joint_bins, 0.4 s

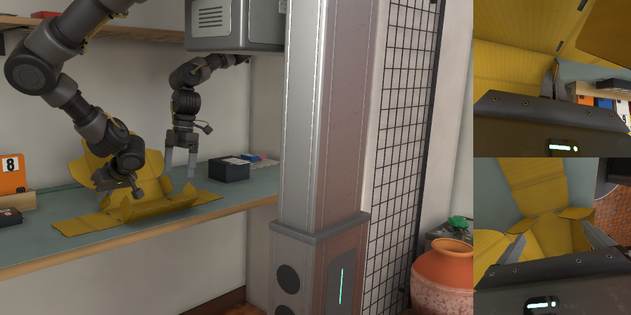R joints 69 6 -112 89 -56 -17 81, 414 -12 106, -3 16 -99, -100 2 3, 110. L joints 55 26 -126 92 8 -68 116, 493 201 45, 68 9 -72, -6 100 6, 2. Torso joints 945. Base. Camera -597 725 415, 70 -68 -21, -69 -72 2

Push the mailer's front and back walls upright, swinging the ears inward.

124 115 123 108 120 130 129 254 135 107 74 119 191 112 126 0 129 128 128 128
